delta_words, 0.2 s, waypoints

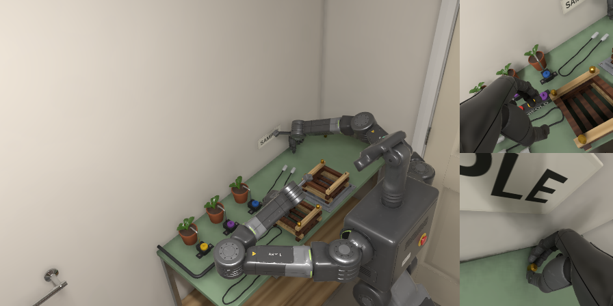R 177 1373 1670, 0 100 -1, 0 1 100, 13, tips 15 32 125, 24 60 126, 7 60 126, -10 40 66, -21 39 59. L 69 1228 1139, 13 98 11, 68 0 -74, 40, tips 15 -19 125, 24 -74 125, 7 -74 125, -10 -41 66, -21 -39 59. Base. Camera 1391, -6 63 77, 100 10 0

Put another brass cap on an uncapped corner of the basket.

R down 2 tipaway 0 close 8t500502500i500493500m500497500r500500500l500500500 L right 0 tipaway 0 close 1t500500500i500500500m500500500r500500500l500500500 B500500500
